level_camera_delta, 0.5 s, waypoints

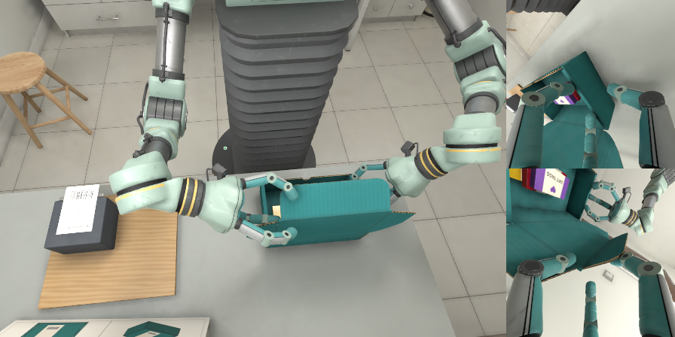R 58 471 152, 92 38 -6, 38 -92 -5, 56, tips 0 -34 146, 31 22 146, -32 19 146. L 276 620 251, -48 88 -5, 87 48 9, 58, tips 0 37 146, 32 -18 147, -32 -19 147. Base. Camera 697, 1 89 46, 100 -1 0

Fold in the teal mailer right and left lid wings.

R468501502498502514504t500493501i505489500m500500500 L501506500500500498498t500500500i500505501m500502500 B500500500
